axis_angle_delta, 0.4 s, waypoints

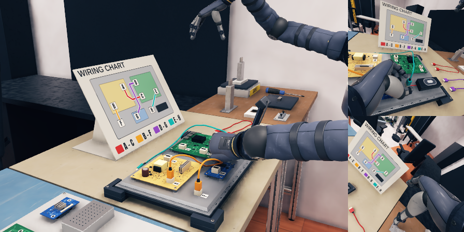R 606 -165 340, 0 0 -100, 100 0 0, 96, tips 15 -12 123, 21 106 124, 4 106 125, -13 107 122, -28 104 102. L 460 245 63, -11 -78 -62, -98 18 -5, 14, tips 15 -26 125, 15 -67 125, 6 -43 71, -10 -40 64, -21 -39 58. Camera 383 1068 425, 26 -91 -31, -96 -28 0

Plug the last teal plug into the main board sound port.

right position: 0.0 0.0 0.0
left position: 1.2 2.0 5.0; rotation: 0.86 -0.23 -0.46 4.3; gripper: 1.4; thumb: 0.0 0.0 0.0; index: 0.0 0.1 0.0; middle: 0.0 0.0 0.3; ring: 0.0 0.0 0.2; little: 0.0 0.0 0.1
